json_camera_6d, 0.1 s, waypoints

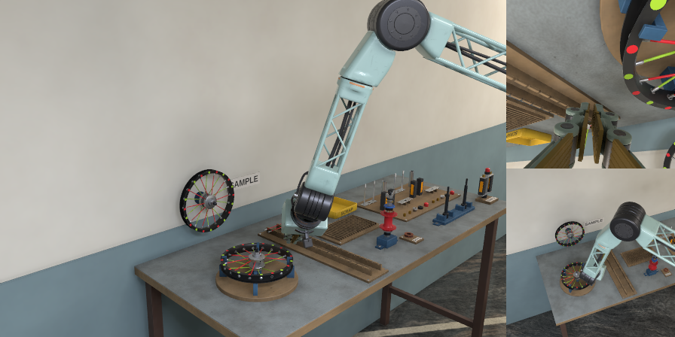R 125 218 1602, -9 39 91, -99 -8 -6, 6. Base. Camera 733, 0 -96 -28
{"arm": {"position": [0.125, 0.218, 1.602], "rotation": [-0.049, 0.915, -0.400, -0.995, -0.081, -0.064], "gripper": 0.006}, "base": [0.000, 0.000, 0.000]}

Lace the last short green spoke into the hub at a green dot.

{"arm": {"position": [0.165, 0.228, 1.556], "rotation": [0.245, 0.896, -0.369, -0.927, 0.106, -0.359], "gripper": 0.000}, "base": [0.000, 0.000, -0.001]}
